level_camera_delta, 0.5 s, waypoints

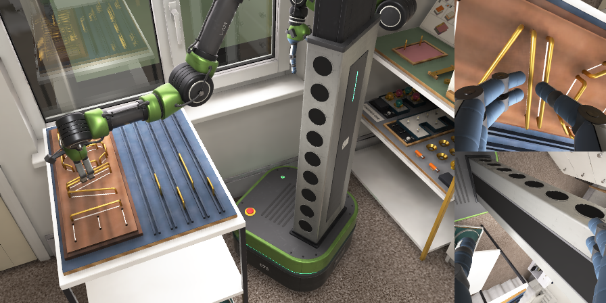R 265 844 1433, 34 71 -61, 72 -62 -32, 126, tips 0 -75 146, 12 74 147, -12 74 147. L -478 894 927, -4 100 5, -61 -6 79, 12, tips 0 15 145, 12 -14 146, -12 -14 147. Base. Camera 1754, -3 67 75, 100 5 0

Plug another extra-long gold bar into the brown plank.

R500500500500500500500 L500499500502497501488t500493500i500506500m500508499 B500500500
